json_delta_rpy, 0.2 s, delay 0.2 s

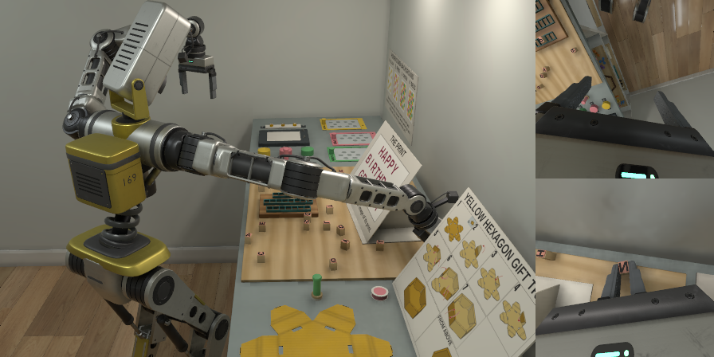R 358 -786 37, 52 -38 -77, -59 -81 0, 15. L 399 67 325, 0 0 -100, 0 100 0, 110. Base. Camera -860 -1037 790, 75 50 -43, 54 -84 -3

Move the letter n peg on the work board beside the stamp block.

{"right": {"position": {"x": -19.9, "y": 27.7, "z": 12.4}, "rotation": {"roll": -0.5, "pitch": -0.5, "yaw": 3.4}, "grip": 0.10}}
